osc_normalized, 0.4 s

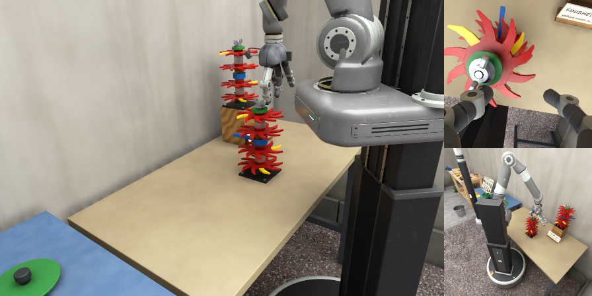R 163 -366 295, 1 0 -100, -53 -85 0, 70, tips 0 -47 176, 30 122 159, 0 46 178, -30 125 157. Base. Camera 382 759 601, -2 -91 -41, -100 5 -6

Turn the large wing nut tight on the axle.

[0.330, -0.074, -0.005, -0.005, 0.001, 0.266, 0.05, 0.000, 0.000, 0.000, 0.000, 0.000, 0.000, 0.000, 0.000, 0.000, 0.000, 0.000, 0.000, 0.000, 0.000, 0.000]
